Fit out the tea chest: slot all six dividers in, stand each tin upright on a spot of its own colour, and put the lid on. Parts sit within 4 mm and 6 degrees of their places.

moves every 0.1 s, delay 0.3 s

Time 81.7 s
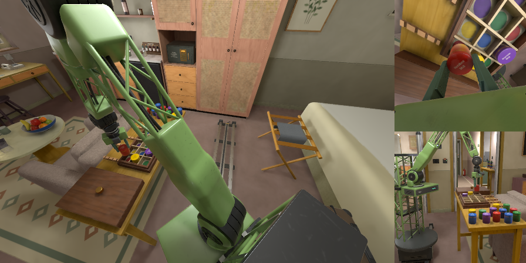C544 R387661375500600500586500552049e435498342

hold
R500509500
R500521499
R500531499
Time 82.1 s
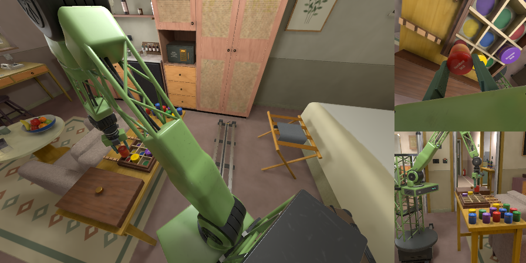C544 R387662374500600500586500552049e434498342

R501532499
R500525500
R500514500
R500505500
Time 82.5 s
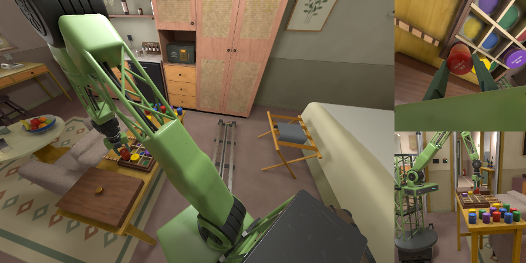C544 R387670374500600500586500552049e429503345

R500502500500500500515
hold
hold
hold
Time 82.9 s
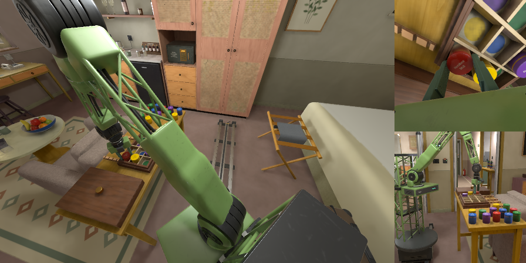C544 R387677374500600500586500552049e425508348

hold
hold
R500489500
R501479504
R502477519
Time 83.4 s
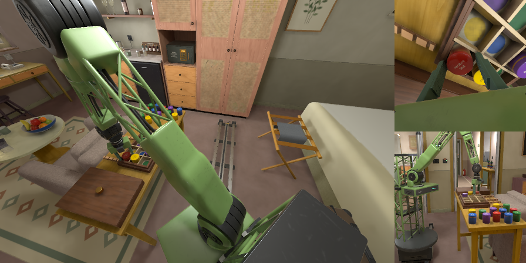C544 R387677374500600500586500552064e425508348

R502483537
R504489549
R505492554
R504496556
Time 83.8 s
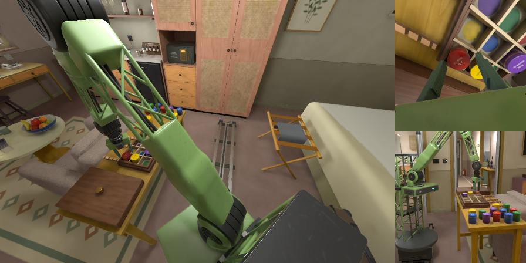C544 R387671378500600500586500552064e430504348

R504497556
R505497556
R505498556
R504500555
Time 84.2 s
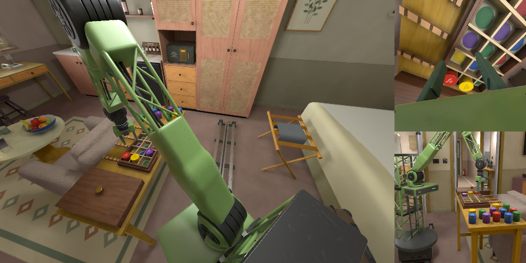C544 R389667400500600500586500552064e436506359

R504500555
R504500555
R505502556
R505503555
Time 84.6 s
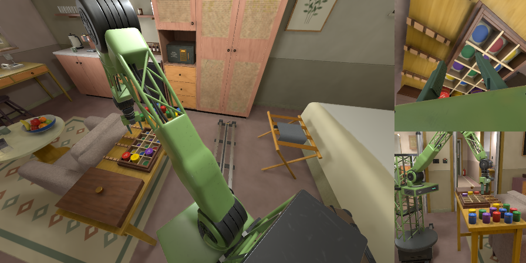C544 R391666424500600500586500552064e440512372

R504503555
R504504555
R504505553
R504509540
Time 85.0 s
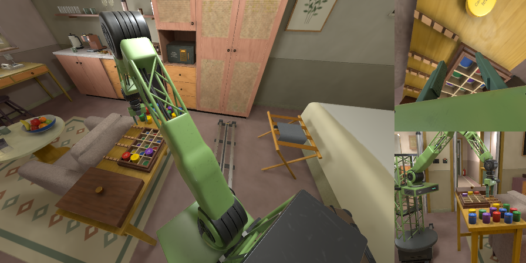C544 R393666445500600500586500552064e442520385

R502511524
R500509511
R500504503
R500501500
